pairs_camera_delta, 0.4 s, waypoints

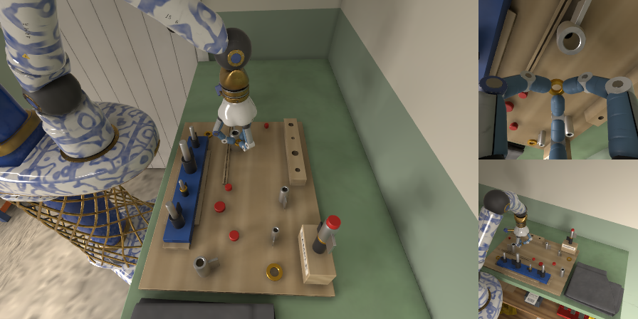R 1 -45 645, 6 65 76, 100 -3 -5, 16, tips 0 -18 132, 13 8 133, -14 7 132. Base. Camera 1402, -4 -65 -76

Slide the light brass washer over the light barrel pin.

position x=-92 y=-49 z=-6 rotation rx=+0.2 ry=-2.0 rz=-1.0 grip=-15 thumb thumb_x=+0 thumb_y=+7 thumb_z=-4 index index_x=-10 index_y=-7 index_z=-7 middle middle_x=+10 middle_y=-5 middle_z=-7 | base forward=+0 left=+0 turn_left=+0.0
